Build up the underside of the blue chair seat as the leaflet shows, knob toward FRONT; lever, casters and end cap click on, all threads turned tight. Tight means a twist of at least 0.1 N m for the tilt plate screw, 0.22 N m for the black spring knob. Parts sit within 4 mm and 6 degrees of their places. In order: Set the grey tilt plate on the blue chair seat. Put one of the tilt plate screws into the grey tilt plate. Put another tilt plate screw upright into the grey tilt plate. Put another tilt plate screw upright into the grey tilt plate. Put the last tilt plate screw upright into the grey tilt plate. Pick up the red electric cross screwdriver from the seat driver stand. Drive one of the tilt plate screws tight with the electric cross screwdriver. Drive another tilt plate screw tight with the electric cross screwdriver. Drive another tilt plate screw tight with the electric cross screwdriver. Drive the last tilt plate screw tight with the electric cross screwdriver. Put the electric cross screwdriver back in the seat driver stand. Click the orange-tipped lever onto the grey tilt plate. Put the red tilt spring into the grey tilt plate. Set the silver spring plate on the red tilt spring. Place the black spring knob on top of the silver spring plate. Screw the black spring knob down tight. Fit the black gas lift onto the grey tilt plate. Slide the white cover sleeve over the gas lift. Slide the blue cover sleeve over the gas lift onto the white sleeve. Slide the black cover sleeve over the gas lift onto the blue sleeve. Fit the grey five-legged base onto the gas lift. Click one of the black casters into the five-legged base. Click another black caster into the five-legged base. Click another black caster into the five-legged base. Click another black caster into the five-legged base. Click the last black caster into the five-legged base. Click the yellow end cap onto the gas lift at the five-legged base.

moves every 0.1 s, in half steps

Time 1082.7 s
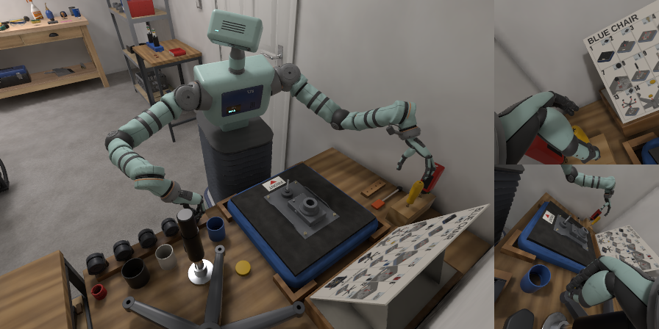C539 R453659387500600500600500507000t510536603i518541605m503542605e384623439 L637647419483595475427505569066t513500604i518421606m503421605e597642503

L591496538524514481500
L588498536523514479500
L584496535521514480500
L566496528517510485500
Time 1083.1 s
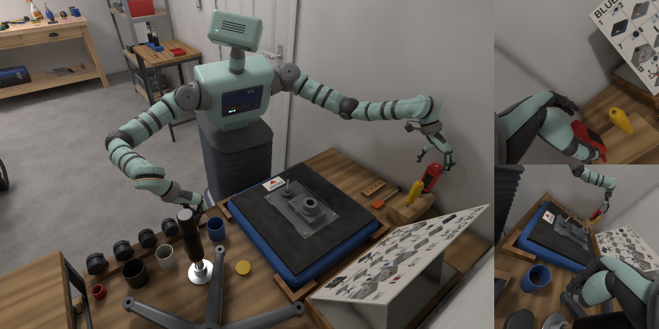C539 R453659387500600500600500507000t510536603i518541605m503542605e384623439 L657647427495600494436501577066t513500604i518421606m503421605e603628503

L541498520511506489500
L518496512
L503496505
hold
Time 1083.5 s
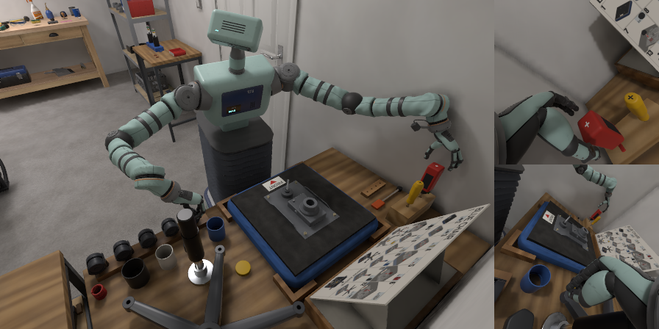C539 R453659387500600500600500507000t510536603i518541605m503542605e384623439 L663647430500600500439500579066t513500604i518421606m503421605e604624502

L496498501500500500500
hold
hold
L499496502
hold
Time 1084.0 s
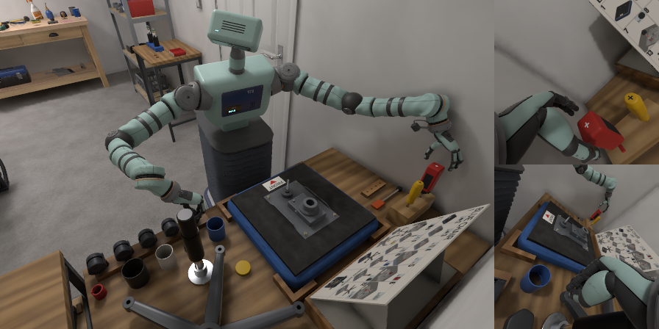C539 R453659387500600500600500507000t510536603i518541605m503542605e384623439 L663647429500600500439500579066t513500604i518421606m503421605e603623502

L497512503
L496540501
L498556499
L498554499
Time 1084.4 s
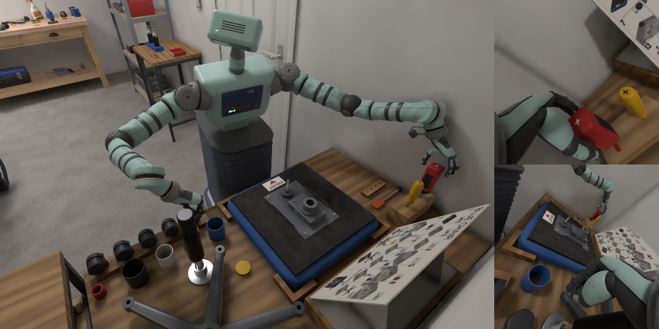C539 R453659387500600500600500507000t510536603i518541605m503542605e384623439 L663655429500600500439500579066t513500604i518421606m503421605e603627502

L498542501
L497528503
L497516505
hold
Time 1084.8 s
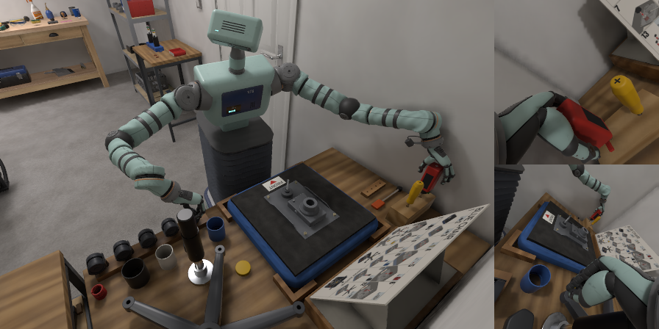C539 R453659387500600500600500507000t510536603i518541605m503542605e384623439 L663662429500600500439500579066t513500604i518421606m503421605e602630503

L497498503
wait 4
L497496503
hold
hold
Lt500497500i500501500m500503500
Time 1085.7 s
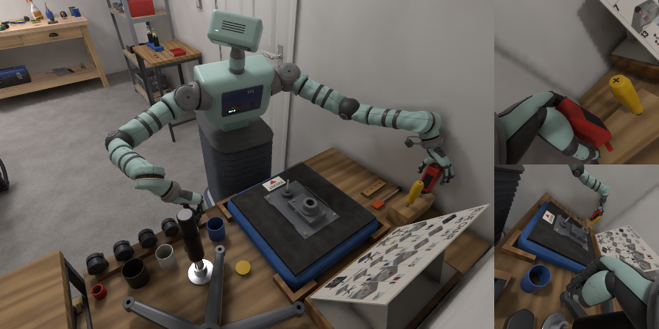C539 R453659387500600500600500507000t510536603i518541605m503542605e384623439 L663663429500600500439500579066t513500604i518421606m503421605e602630503

Lt500495500i500503499m500505500
Lt500495500m500505500
Lt500495500i500504500m500505500
Lt500495500i500506500m500505500
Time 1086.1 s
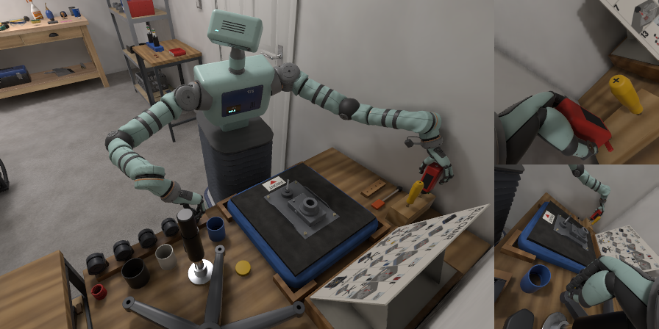C539 R453659387500600500600500507000t510536603i518541605m503542605e384623439 L663662429500600500439500579055t513494604i517426605m504427605e602630503

Lt500495500i500506500m500505500
Lt500495500i500505500m500505500
L497496505t500495500i500505500m500505500
Lt500496500i500505500m500505500
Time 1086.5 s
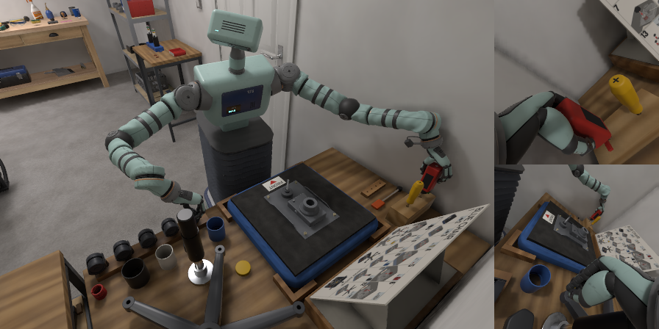C539 R453659387500600500600500507000t510536603i518541605m503542605e384623439 L663662429500600500439500579043t513488604i517433605m504433605e602631503

Lt500496500i500505500m500505500
Lt500496500i500505500m500499500
Lt500501500i500502500m500499500
Lt501483497i500510498m500507498
Lt503466489i500521494m500513496
